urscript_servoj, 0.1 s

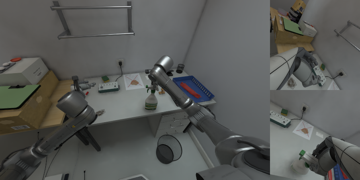R joints 36 32 -22 113 26 -109 52, 644 -261 992, -13 4 -99, 96 -24 -14, 19, tips 15 30 134, 25 65 135, 7 65 135, -11 65 131. L joints 31 34 -42 133 -11 -97 147, 628 153 1096, 78 -51 -37, -46 -86 21, 34, tips 14 -25 134, 25 -75 135, 6 -76 135, -11 -77 131. Torso joints 761. Base. Head -11 43. Camera 138 -17 1465, 71 -15 -68, -20 -98 0
servoj([0.6354, 0.5667, -0.3777, 1.9735, 0.4619, -1.9092, 0.8990]) # right
rq_move(208) # right
set_thumb([0.015, 0.030, 0.134]) # right
set_index([0.025, 0.065, 0.135]) # right
set_middle([0.007, 0.065, 0.135]) # right
set_ring([-0.011, 0.065, 0.131]) # right
servoj([0.5393, 0.5854, -0.7397, 2.3179, -0.1924, -1.6859, 2.5722]) # left
rq_move(171) # left
set_thumb([0.014, -0.025, 0.134]) # left
set_index([0.025, -0.075, 0.135]) # left
set_middle([0.006, -0.076, 0.135]) # left
set_ring([-0.011, -0.077, 0.131]) # left
set_torso([0.761])
set_base([0.000, 0.000, 0.0000])
set_head([-0.1999, 0.7493])

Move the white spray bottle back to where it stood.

servoj([0.6338, 0.5665, -0.3778, 1.9745, 0.4613, -1.9094, 0.8990]) # right
rq_move(245) # right
set_thumb([0.014, 0.043, 0.130]) # right
set_index([0.024, 0.057, 0.133]) # right
set_middle([0.007, 0.061, 0.133]) # right
set_ring([-0.011, 0.063, 0.131]) # right
servoj([0.5384, 0.5856, -0.7400, 2.3184, -0.1933, -1.6854, 2.5725]) # left
set_base([0.000, 0.000, -0.0001])
